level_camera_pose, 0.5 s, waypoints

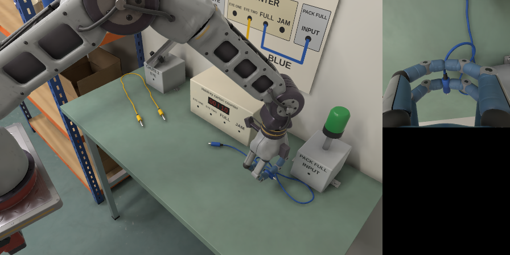R 189 638 514, 0 100 0, 82 0 57, 0, tips 18 -8 130, 18 5 130, -18 11 129, -18 -12 129. Camera 693, -1 68 74, 100 1 0
R547660378500600500582500557000t500500500i500500500m500500500r500500500

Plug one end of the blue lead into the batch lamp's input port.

R556660373500600500526500597000t500513490i500479483m500480487r500521487
